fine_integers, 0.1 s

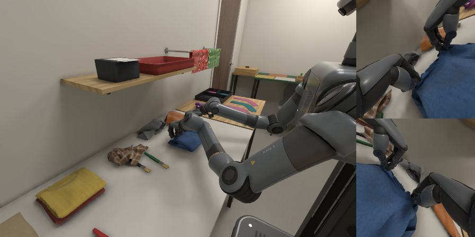R 649 -131 827, 25 9 -96, 89 37 27, 0, tips 16 43 124, 24 54 126, 6 52 126, -13 48 121. L 650 3 826, 25 -10 -96, -89 36 -26, 0, tips 15 -43 122, 24 -49 124, 6 -55 124, -13 -48 121. Base. Camera 232 672 1317, 47 -77 -43, -85 -53 2
64906,-13127,82741,16525,24606,3300,0,1597,4302,12387,2410,5425,12568,560,5205,12572,-1262,4772,12119,65011,347,82613,-16594,24675,-3311,0,1525,-4338,12197,2361,-4867,12420,560,-5477,12434,-1262,-4759,12055,0,0,0

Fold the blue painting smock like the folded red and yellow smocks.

64941,-13135,82642,16535,24583,3311,0,2347,8482,9846,2189,2744,11131,560,3685,11704,-1311,4808,12102,65115,291,82396,-16587,24656,-3343,0,2321,-7871,10050,2159,-2633,11200,560,-4207,11786,-1222,-4837,12048,4,0,0
